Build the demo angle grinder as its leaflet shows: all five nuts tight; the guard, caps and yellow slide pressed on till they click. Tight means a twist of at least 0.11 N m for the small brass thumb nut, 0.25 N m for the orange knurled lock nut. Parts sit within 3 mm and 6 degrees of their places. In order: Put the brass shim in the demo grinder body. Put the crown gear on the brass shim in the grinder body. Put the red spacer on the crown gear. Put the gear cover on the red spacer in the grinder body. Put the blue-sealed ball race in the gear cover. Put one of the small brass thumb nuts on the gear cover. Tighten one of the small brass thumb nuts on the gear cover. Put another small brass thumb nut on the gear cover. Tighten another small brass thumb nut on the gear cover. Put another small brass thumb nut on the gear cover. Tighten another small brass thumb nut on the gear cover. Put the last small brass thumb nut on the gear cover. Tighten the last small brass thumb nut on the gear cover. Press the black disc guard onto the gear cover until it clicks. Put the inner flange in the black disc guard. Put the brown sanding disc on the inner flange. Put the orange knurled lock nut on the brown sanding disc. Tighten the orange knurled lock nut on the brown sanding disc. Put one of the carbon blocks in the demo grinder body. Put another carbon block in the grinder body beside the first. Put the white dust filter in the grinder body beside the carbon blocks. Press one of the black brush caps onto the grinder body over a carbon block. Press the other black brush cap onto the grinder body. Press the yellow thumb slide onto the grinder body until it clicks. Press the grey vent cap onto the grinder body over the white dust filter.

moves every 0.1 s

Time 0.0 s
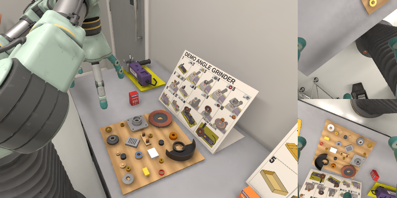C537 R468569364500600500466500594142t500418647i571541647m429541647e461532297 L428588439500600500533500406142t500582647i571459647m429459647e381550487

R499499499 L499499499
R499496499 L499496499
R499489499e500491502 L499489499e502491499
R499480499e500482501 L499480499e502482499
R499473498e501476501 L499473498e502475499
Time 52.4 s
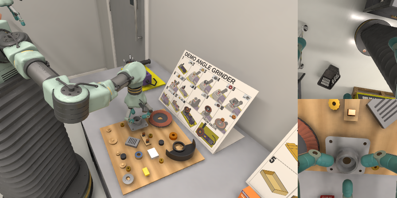C537 R488648416500600500400500502048t500468633i528516633m472516633e448580358 L306576540500600500595500468142t500582647i571459647m429459647e239538533

R499509499
R499506500
R499504500
hold
hold
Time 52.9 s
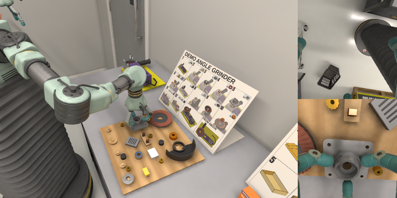C537 R488652416500600500400500502048t500468633i528516633m472516633e448581359 L306576540500600500595500468142t500582647i571459647m429459647e239538533

hold
Rt500505500i496498500m504497500
hold
Ri496497500m505497500
Rt500507500i496497500m505497500
Ri496497500m505497500
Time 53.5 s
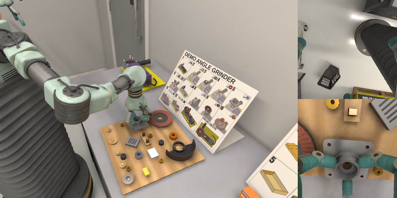C537 R488652416500600500400500502037t500473633i523513633m477513633e448581359 L306576540500600500595500468142t500582647i571459647m429459647e239538533

Rt500500499i498499500m500500499
R499497499t500502498i496498498m504497497
R499495499t500505496i493496495m508495494
R499491499t500508496i490495494m511494494
R498487500i491495495m510494495
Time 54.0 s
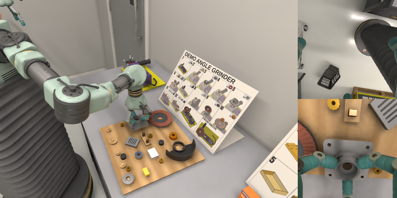C537 R488650416500600500400500502034t500474632i522512632m478513632e448581359 L306576540500600500595500468142t500582647i571459647m429459647e239538533

R498485500
R499483500
R499485499
R499490499
hold
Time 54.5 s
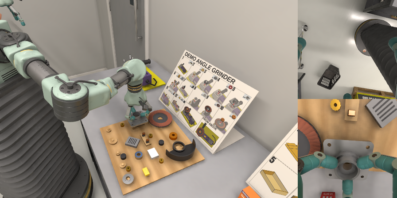C537 R488645416500600500400500502034t500475633i522512632m478513632e448578358 L306576540500600500595500468142t500582647i571459647m429459647e239538533

hold
hold
R498488507
R497478516
R495472532500499500500e519494520
R493472545e526495530
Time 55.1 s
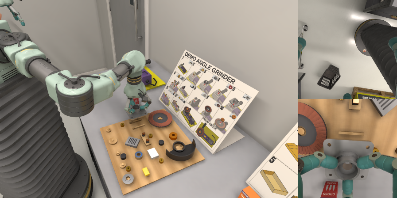C537 R487638424500600500400500502034t500475633i522512632m478513632e451576361 L306576540500600500595500468142t500582647i571459647m429459647e239538533

R492475555500499500500
R492478558500499500500
R491482559
R491483559500499500500
R491484559
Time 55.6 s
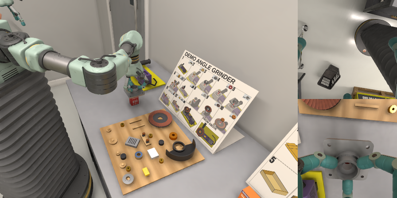C537 R484629451500600499400500500034t500475633i522512632m478513632e465571381 L306577540500600500595500468142t500582647i571459647m429459647e239538533

R491486559501499500500
R492487560
R491488560501499500500
R491488560500499500500
R491489560
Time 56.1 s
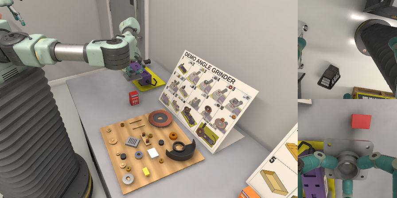C537 R480624477500600500400500499034t500475633i522512632m478513632e473565407 L306576540500600500595500468142t500582647i571459647m429459647e239538533

R491490560500499500500m508493495e504484562
R491491560e500485561
R492490560501499499500e497489562
R491491560e493493563
R491492561501499500500e488491564
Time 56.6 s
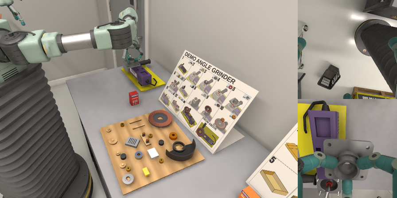C537 R476621509500600499400500498034t500474633i521512632m478512632e473559435 L306576540500600500595500468142t500582647i571459647m429459647e239538533

R491495560e484495564
R492494560501499499500
R491495558
R492498552501499499500
R493500544
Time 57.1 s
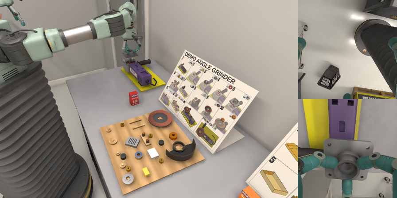C537 R473620536500600500400500496034t500474633i521512632m478512632e464558464 L306577540500600500595500468142t500582647i571459647m429459647e239538533

R495502533
R496504522
R498502510
hold
hold
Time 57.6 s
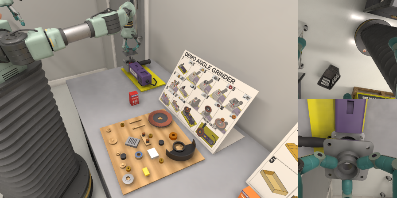C537 R472621544500600500400500496034t500474633i521512632m478512632e458559475 L306577540500600500595500468142t500582647i571459647m429459647e239538533

R499498498
hold
R499499499500499500500
R499501499500498500500
R499503499500497500500
R498505498
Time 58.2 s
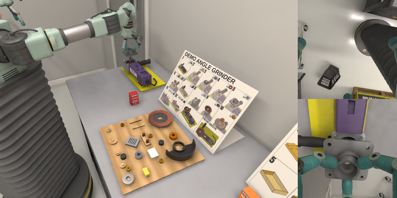C537 R472622545500600500400500494034t500474633i521512632m478512632e458560475 L306577540500600500595500468142t500582647i571459647m429459647e239538533

R498507498
R499510498
R499513499
R499514499
R499514499
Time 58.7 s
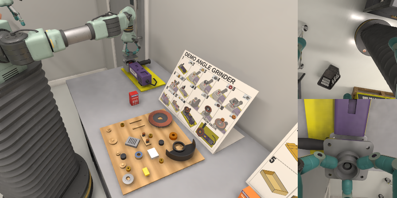C537 R472628545500600500400500493034t500474633i521512632m478512632e458563475 L306577540500600500595500468142t500582647i571459647m429459647e239538533

R499512498i493494496
R499509498
R499505498
R499503498
R498503499
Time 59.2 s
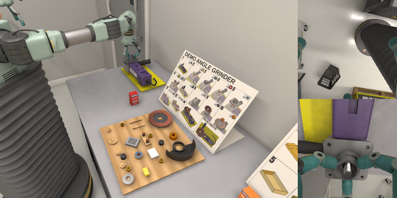C537 R472633544500600500400500493034t500474633i522512632m478512632e458566475 L306577540500600500595500468142t500582647i571459647m429459647e239538533

R499502499
R499501499
hold
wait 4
R499497498
hold
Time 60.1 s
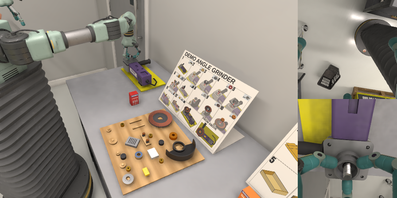C537 R472634544500600500400500493034t500474633i522512632m478512632e458567475 L306577540500600500595500468142t500582647i571459647m429459647e239538533

hold
R499498498
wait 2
R498501498500501500500
R498503498
R499505499
R499504499
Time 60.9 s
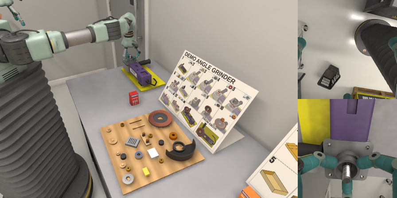C537 R472636544500600500400500494034t500474633i522512632m478512632e458567475 L306577540500600500595500468142t500582647i571459647m429459647e239538533

R499503499
R498502498t500505497i494497497m506495497
Rt500502499i498499499m502498499
Rt500499500i501500500m499500500
Rt500498500i502501500m498501500
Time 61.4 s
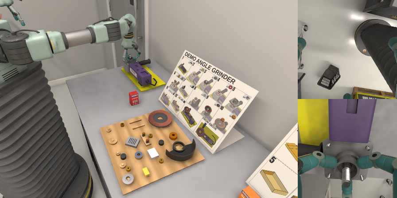C537 R472637544500600500400500494037t500473633i522512632m477513633e458568475 L306576540500600500595500468142t500582647i571459647m429459647e239538533

Rt500497500i503502500m497502500
Rt500496500i504502500m497502500
Rt500496500i504503500m496502500
hold
Rt500499500m499501500
hold
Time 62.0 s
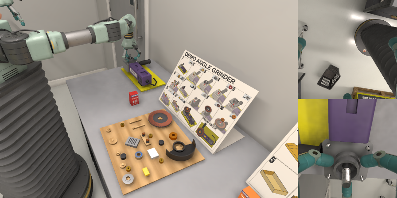C537 R472637544500600500400500494047t500468633i527516632m472515633e458568475 L306577540500600500595500468142t500582647i571459647m429459647e239538533

hold
R500486499
R500473497t500504500i497498501m504498500
R501465485500501500500t500505500i496498501m505498500
R502468470500503500500i496498500m504498500
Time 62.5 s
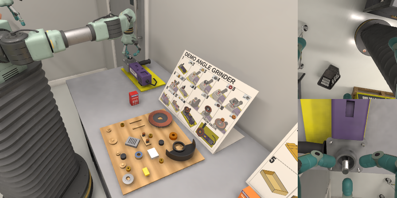C537 R472628542500600500400500495040t500472633i525514633m476514633e459564473 L306577541500600500595500468142t500582647i571459647m429459647e239538533

R504477454500504500500i499500500m501500500
R505487444500505500500t500504499i496498498m503498498
R506495438500505500500t500501500i499500500m500499500
R506498437500505501500t500502499i497498499m503498499
R506499438499505501500t500499501i500500501m500500501
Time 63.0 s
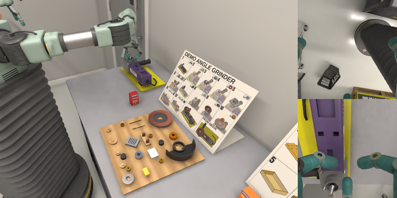C537 R475624515500600501400500503034t500475632i522513632m478512632e471561447 L306576540500600500595500468142t500582647i571459647m429459647e239538533

R506499439499505501500
R505500439499504500500t500499500
R505501438500504500500
R505501438500505500500
R506501438499505500500
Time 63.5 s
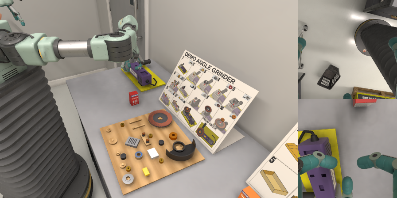C537 R478625486500600501401500510035t500474632i522513633m478513633e475564418 L306576540500600500595500468142t500582647i571459647m429459647e239538533

R506502439499505500500
R506502439499505500500
R505503439500505501500
R505503438500505501500
R505504438500505500500e479513448
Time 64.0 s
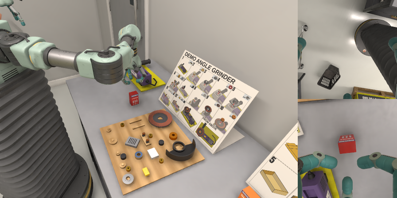C537 R482627457500600501402500518035t500474632i522513633m478513633e469569390 L306576540500600500595500468142t500582647i571459647m429459647e239538533

R506504439499505500500e477515451
R505505439499505500500
R506506439499505500500
R506506439500504500500
R506507439500504500500e469506461
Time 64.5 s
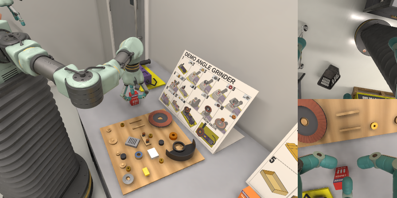C537 R485630429500600501403499526035t500474632i522513633m478513633e456574367 L306576540500600500595500468142t500582647i571459647m429459647e239538533

R505507439500505500500
R505508439499505499500
R505509440499505499500
R506511440499505500500e470501474
R506513440500505500500e470505477
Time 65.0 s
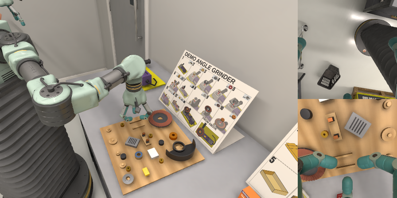C537 R489635400500600500406500534035t500474632i522513633m478513633e441575351 L306577540500600500595500468142t500582647i571459647m429459647e239539533

R505515441500505500500e473506481
R505517443500505499500e477506485
R504520446499505500500e480508488
R504522454499504500500
R503523464500503500500
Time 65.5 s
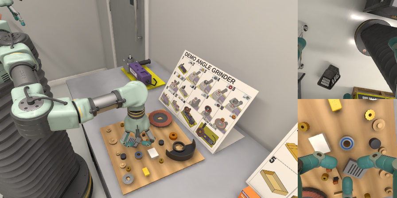C537 R491645376499600500409499541035t500474632i522513633m478513633e430579344 L306576540500600500595500468142t500582647i571459647m429459647e239539533

R501521477500503499500
R500518487
R500510495
R499504498
hold
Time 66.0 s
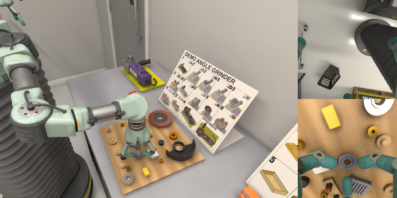C537 R492652371500600500409500542035t500474632i522513633m478513633e428582343 L306576540500600500595500468142t500582647i571459647m429459647e239539533

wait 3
R499498500
hold
hold
R499503501
R499507501
R499509501
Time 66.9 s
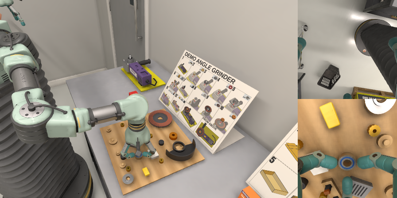C537 R492654372500600500409500542035t500474632i522513633m478513633e428583344 L306576540500600500595500468142t500582647i571459647m429459647e239539533

R499508500
R499506500
R499505499
hold
hold
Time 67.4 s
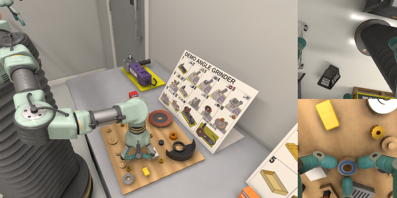C537 R492657372500600500409500543035t500474632i522513633m478513633e428585344 L306576540500600500595500468142t500582647i571459647m429459647e239539533

hold
Rt500505501i495497500m504497500
hold
Rt500505500m505497500
Rt500504500i495497500m505498500
Rt500500499i498499499m501500499
Rt500501498i496497497m504498497
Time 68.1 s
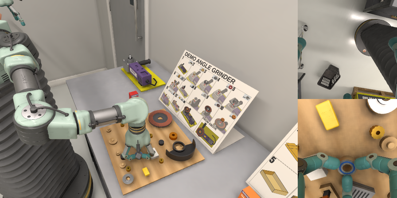C537 R492656372500600500409500543026t500478633i518511634m482510633e428585344 L306576540500600500595500468142t500582647i571459647m429459647e239539533

Rt500502497i495497496m505497496
hold
R500498500m504498498
R500495500t500502499i497498498m503498498
R499491499
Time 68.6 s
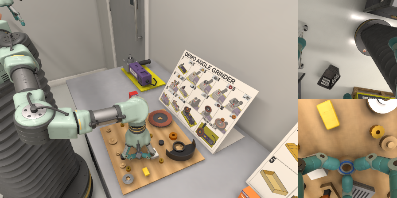C537 R492656372500600500409500543025t500478632i517510632m483510632e428585344 L306576540500600500595500468142t500582647i571459647m429459647e239539533

R499487499
R499485499m502498499e500495499
R499484500
R499486500
hold
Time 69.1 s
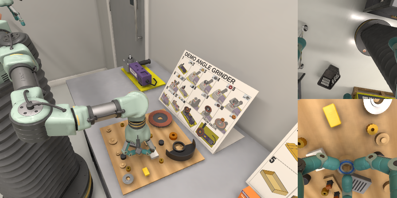C537 R492650372500600500409500543025t500478632i517510632m483510632e428582343 L306576540500600500595500468142t500582647i571459647m429459647e239538533

R499496500
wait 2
R498489507
R496479517
R495474533
R494475545e515492508
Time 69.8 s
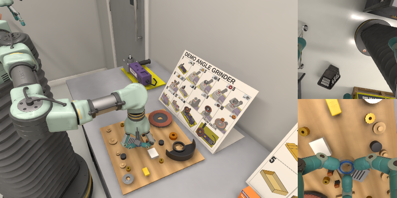C537 R491644378500600500409500543025t500478632i517510632m483510632e430578344 L306576540500600500595500468142t500582647i571459647m429459647e239539533

R493478554e521497513
R492480557e525499517
R492483558e529498521
R492484559m502497498e531498524
R492486559e533498528
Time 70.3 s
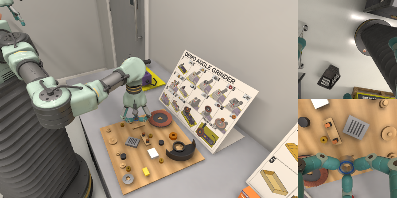C537 R488636405500600500409500543025t500478632i517510632m483509632e441577352 L306577540500600500595500468142t500582647i571459647m429459647e239539533

R492487559e534499532
R492488559e534498535
R492489559e534498539
R492489559e533495541
R492489559e532494545
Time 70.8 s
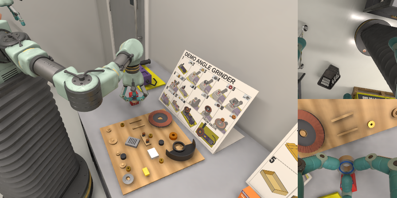C537 R485631433500600500410500543025t500478632i517509632m482509632e457576368 L306576540500600500595500468142t500582647i571459647m429459647e239538533

R491490560
R492489560
R492491560
R492491559
R491492559
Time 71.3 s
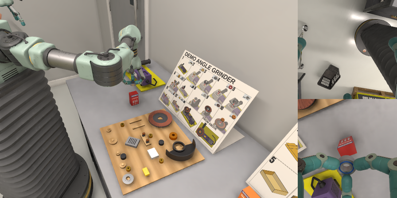C537 R482627461500600500409500542025t500478632i517509632m482509632e470569392 L306577540500600500595500468142t500582647i571459647m429459647e239538533

R491492559
R492492560
R492492560501499500500
R492493560
R491493560e499485562
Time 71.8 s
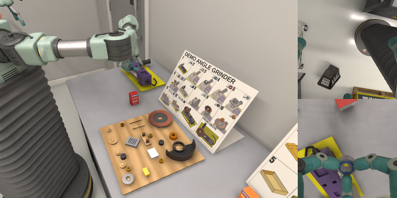C537 R478624490500600500409500542025t500478632i517509632m482509632e475562420 L306576540500600500595500468142t500582647i571459647m429459647e239538533

R491494560e495486563
R492494559e492491563
R492494559e488494564
R492495560
R492497559i497498498m503497498
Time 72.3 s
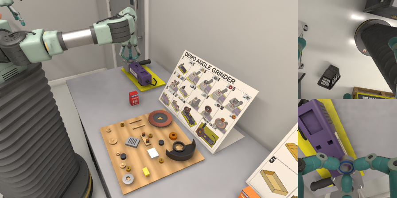C537 R475622519500600500409500542025t500478632i517509632m482509632e470557448 L306576540500600500595500468142t500582647i571459647m429459647e239538533

R492498557t500503499i496498498m504496497
R492499550
R493500542
R495502531
R497503521i497498499m503497498
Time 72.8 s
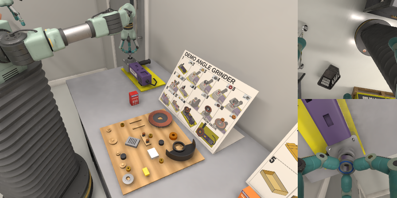C537 R472623542500600500409500542025t500477633i517509632m482509632e459558472 L306577540500600500595500468142t500582647i571459647m429459647e239538533

R498503510i498499499m502498498
Rt500503498
hold
hold
hold
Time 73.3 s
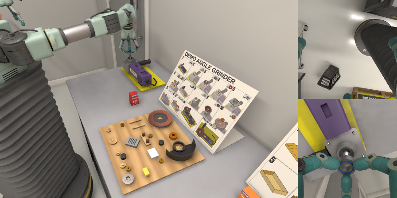C537 R471624545500600500409500542025t500478632i517509632m482509632e457559475 L306576540500600500595500468142t500582647i571459647m429459647e239538533

hold
R500498498
hold
hold
hold
R499500498
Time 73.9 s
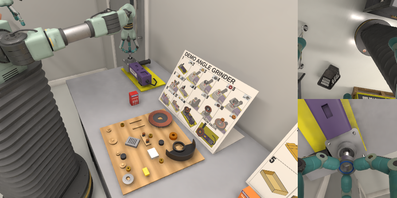C537 R472624545500600500409500542025t500478632i517509632m482509632e457559475 L306577540500600500595500468142t500582647i571459647m429459647e239538533

R498503498
R498506498
R499507498
R499509498
R499510499
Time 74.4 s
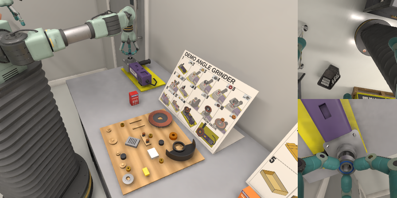C537 R471628544500600500409500542025t500478632i517509632m482509632e458561475 L306577540500600500595500468142t500582647i571459647m429459647e239538533

R499510499
R499509499
R499507498
R499505498
R499504498
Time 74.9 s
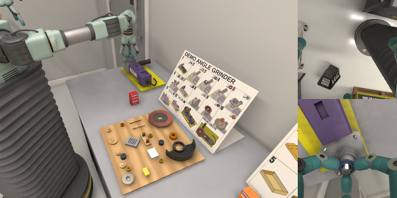C537 R471632544500600500409500542025t500478632i517510632m482509632e458564475 L306577540500600500595500468142t500582647i571459647m429459647e239538533

R499503499
hold
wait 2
R499499498
R499501498t500502499i499498499m502499499
Rt500501500i500499500m501500500
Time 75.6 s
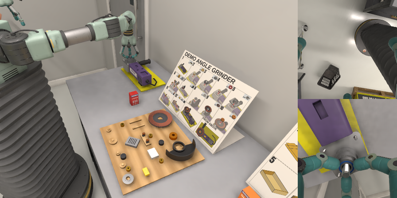C537 R471633544500600500409500542025t500478632i517509632m482509632e458565475 L306576540500600500595500468142t500582647i571459647m429459647e239538533

Rt500499500i501500500m499500500
Rt500498500i502502500m498501500
Rt500496500i504503500m496502500
Ri505503500m496503500
Rm497503501
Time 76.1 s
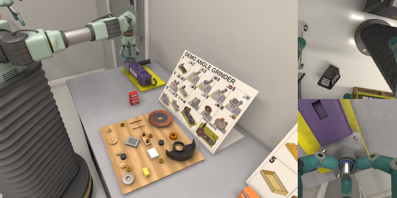C537 R471634544500600500409500542032t500475632i521512632m479510632e458565475 L306576540500600500595500468142t500582647i571459647m429459647e239538533

hold
hold
Rm500501500
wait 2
R499491499
R499483499
R499476499
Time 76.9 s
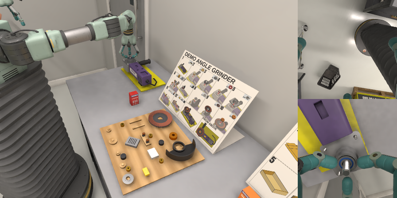C537 R471631545500600500409500542036t500474632i523513632m478513632e458563475 L306577540500600500595500468142t500582647i571459647m429459647e239538533

R499475498
R499478498
R499482498
hold
hold
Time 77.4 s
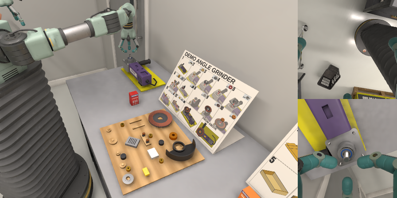C537 R471623544500600500409500542036t500474632i523513632m478513632e458558474 L306576540500600500595500468142t500582647i571459647m429459647e239538533

R499498499
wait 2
Rt500498502i502502502m498501502
Rt500486510i512507510m488507510
Rt500470515i529517516m470517516
Rt500453512i539523512m461523512
